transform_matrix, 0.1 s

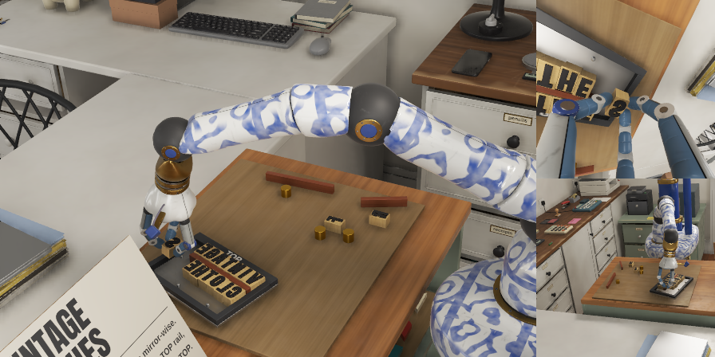R 699 189 72, 25 -8 -96, 93 -24 27, 19, tips 0 -29 146, 11 5 146, -11 5 147. Base. Camera -111 1139 988, 44 -72 -54, -87 -50 -5
matrix: 0.253 0.933 0.254 0.699 0.967 -0.241 -0.077 0.189 -0.011 0.265 -0.964 0.072; gripper: 0.019; thumb: 0.000 -0.029 0.146; index: 0.011 0.005 0.146; middle: -0.011 0.005 0.147
base: 0.000 0.000 0.000

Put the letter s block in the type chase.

matrix: 0.253 0.938 0.235 0.699 0.967 -0.242 -0.075 0.189 -0.013 0.246 -0.969 0.071; gripper: 0.005; thumb: 0.000 -0.022 0.143; index: 0.010 0.001 0.145; middle: -0.010 0.002 0.146
